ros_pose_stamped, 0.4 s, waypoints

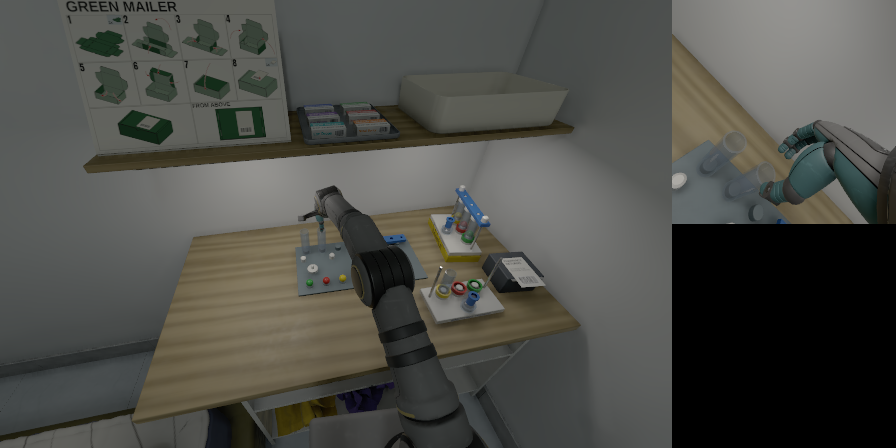R 709 132 141, 8 0 -100, 99 8 8, 43, tips 13 11 104, 18 67 105, 4 68 105. Base. Camera 25 150 710, 76 -8 -64, -10 -99 0
pose: {position: {x: 0.7089, y: 0.1325, z: 0.1414}, orientation: {x: 0.677, y: 0.735, z: 0.028, w: 0.027}}
gripper: {position: 0.0432}
thumb: {thumb_x: 0.0127, thumb_y: 0.0114, thumb_z: 0.1044}
index: {index_x: 0.0176, index_y: 0.0666, index_z: 0.1050}
middle: {middle_x: 0.0039, middle_y: 0.0676, middle_z: 0.1049}
base: {forward: 0.0000, left: 0.0000, turn_left: 0.000}

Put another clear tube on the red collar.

pose: {position: {x: 0.7082, y: 0.1325, z: 0.0942}, orientation: {x: 0.677, y: 0.735, z: 0.024, w: 0.023}}
gripper: {position: 0.0437}
thumb: {thumb_x: 0.0128, thumb_y: 0.0134, thumb_z: 0.1044}
index: {index_x: 0.0176, index_y: 0.0657, index_z: 0.1050}
middle: {middle_x: 0.0039, middle_y: 0.0667, middle_z: 0.1049}
base: {forward: 0.0001, left: 0.0001, turn_left: 0.000}
